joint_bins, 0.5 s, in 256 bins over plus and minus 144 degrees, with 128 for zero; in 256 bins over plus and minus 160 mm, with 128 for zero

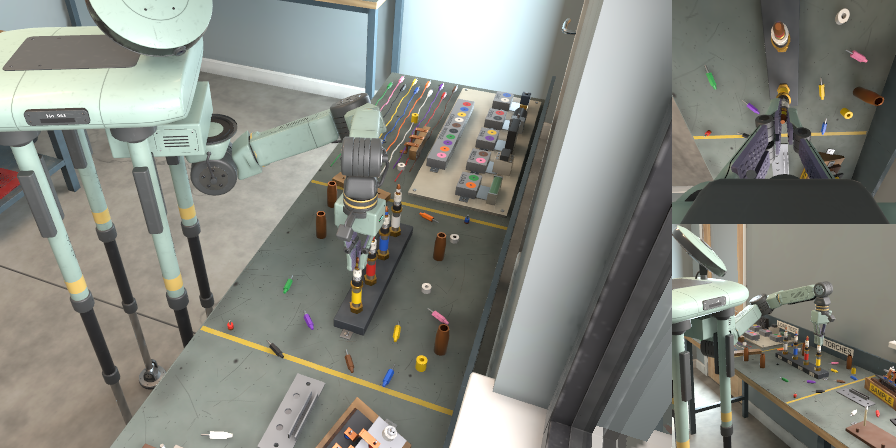R joints -3 109 70 95 68 108 19, 545 -354 1024, 0 0 -100, 88 -47 0, 6. Torso joints 603. Base. Camera 444 -1230 1854, 5 76 -64, 100 -6 0

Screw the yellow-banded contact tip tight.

128 127 128 128 129 128 184 8 129 128 128 128
